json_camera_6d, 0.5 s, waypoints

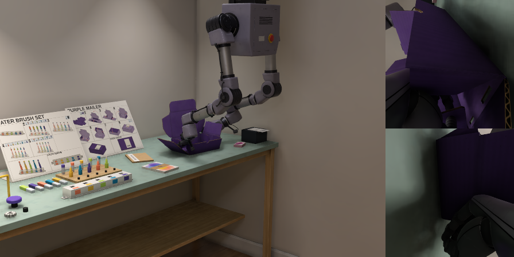R 76 59 3119, -64 56 53, -56 13 -82, 0, tips 15 46 120, 21 54 124, 5 51 124, -11 51 122, -29 52 110. L -73 96 2911, -66 44 61, -59 20 -78, 0, tips 15 -32 111, 21 -45 107, 5 -45 63, -12 -43 55, -28 -40 51. Base. Camera 693, 0 -98 -19
{"right": {"position": [0.076, 0.059, 3.119], "rotation": [0.525, 0.820, -0.226, -0.559, 0.132, -0.818], "gripper": 0.000, "thumb": [0.015, 0.046, 0.120], "index": [0.021, 0.054, 0.124], "middle": [0.005, 0.051, 0.124], "ring": [-0.011, 0.051, 0.122], "little": [-0.029, 0.052, 0.110]}, "left": {"position": [-0.073, 0.096, 2.911], "rotation": [0.469, 0.874, -0.127, -0.590, 0.203, -0.781], "gripper": 0.000, "thumb": [0.015, -0.032, 0.111], "index": [0.021, -0.045, 0.107], "middle": [0.005, -0.045, 0.063], "ring": [-0.012, -0.043, 0.055], "little": [-0.028, -0.040, 0.051]}, "base": [0.000, 0.000, 0.000]}

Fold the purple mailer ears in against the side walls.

{"right": {"position": [0.081, 0.057, 3.127], "rotation": [0.526, 0.819, -0.229, -0.564, 0.134, -0.815], "gripper": 0.000, "thumb": [0.015, 0.049, 0.117], "index": [0.021, 0.052, 0.123], "middle": [0.005, 0.049, 0.124], "ring": [-0.011, 0.051, 0.122], "little": [-0.030, 0.053, 0.110]}, "left": {"position": [-0.071, 0.099, 2.911], "rotation": [0.455, 0.881, -0.129, -0.600, 0.197, -0.775], "gripper": 0.000, "thumb": [0.021, -0.065, 0.088], "index": [0.020, -0.027, 0.090], "middle": [0.005, -0.045, 0.063], "ring": [-0.012, -0.043, 0.055], "little": [-0.027, -0.040, 0.051]}, "base": [0.000, 0.000, 0.000]}
